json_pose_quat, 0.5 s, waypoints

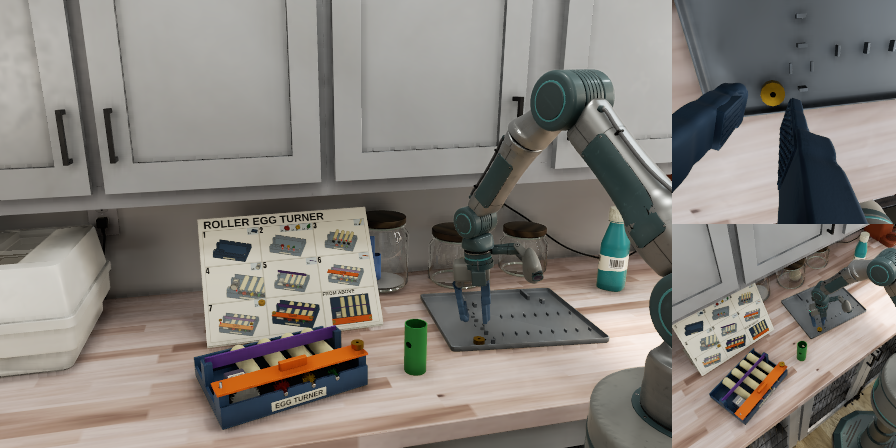R 560 -105 79, -7 -10 -99, -73 -67 12, 32. Base. Camera -284 816 648, 83 -50 -26, -52 -85 -2
{"arm": {"position": [0.560, -0.105, 0.079], "rotation": [0.059, 0.914, -0.402, -0.011], "gripper": 0.032}, "base": [0.000, 0.000, 0.000]}

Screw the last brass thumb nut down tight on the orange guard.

{"arm": {"position": [0.558, -0.118, 0.041], "rotation": [0.060, 0.946, -0.317, -0.019]}}
